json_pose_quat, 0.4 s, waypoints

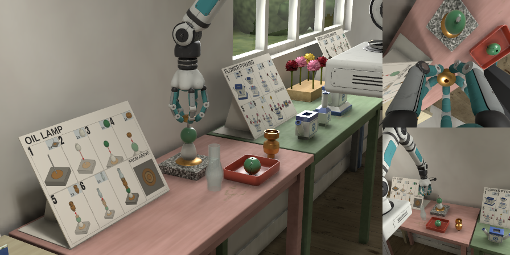R 625 83 216, 0 0 -100, -99 17 0, 34, tips 0 -23 147, 22 -7 147, 15 21 147, -16 22 146, -24 -8 146. Camera -245 1483 687, 50 -81 -29, -85 -52 -1
{"arm": {"position": [0.625, 0.083, 0.216], "rotation": [0.000, -0.643, 0.766, 0.002], "gripper": 0.034, "thumb": [0.000, -0.023, 0.147], "index": [0.022, -0.007, 0.147], "middle": [0.015, 0.021, 0.147], "ring": [-0.016, 0.022, 0.146], "little": [-0.024, -0.008, 0.146]}}

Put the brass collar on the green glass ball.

{"arm": {"position": [0.675, 0.003, 0.224], "rotation": [0.000, -0.585, 0.811, 0.000], "gripper": 0.020, "thumb": [0.000, -0.009, 0.140], "index": [0.005, -0.002, 0.138], "middle": [0.004, 0.005, 0.137], "ring": [-0.005, 0.007, 0.138], "little": [-0.005, -0.001, 0.137]}}
